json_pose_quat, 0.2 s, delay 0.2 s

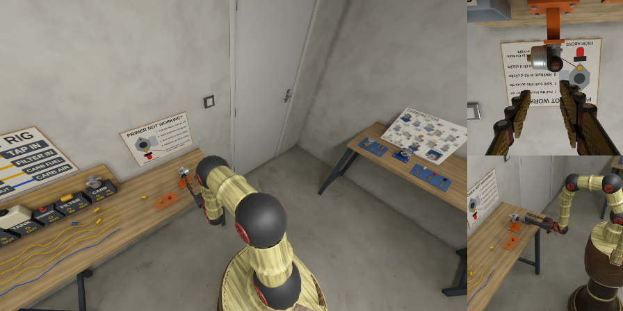R 676 -6 1008, 100 -1 0, 1 100 0, 42. Base. Camera 44 144 1841, 57 -42 -71, -59 -81 0
{"arm": {"position": [0.676, -0.006, 1.008], "rotation": [0.709, 0.004, 0.706, -0.003], "gripper": 0.042}, "base": [0.000, 0.000, 0.000]}

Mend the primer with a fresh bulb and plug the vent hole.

{"arm": {"position": [0.708, 0.009, 0.984], "rotation": [0.708, 0.000, 0.706, 0.000]}}
